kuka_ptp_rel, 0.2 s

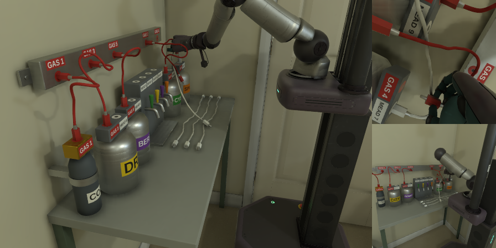R joints -26 59 -63 109 -11 -47 -23, 635 -259 276, 48 -84 -27, 87 50 0, 4, tips 17 33 107, 18 58 108, 6 45 63, -10 43 56, -22 42 51. Torso joints 698. Base. Camera 250 1084 508, 22 -88 -41, -97 -24 0

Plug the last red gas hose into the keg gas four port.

PTP_REL {A1 0.44, A2 2.42, A3 1.02, A4 -0.23, A5 2.71, A6 -1.44, A7 -0.69}
GRIP(0.0)
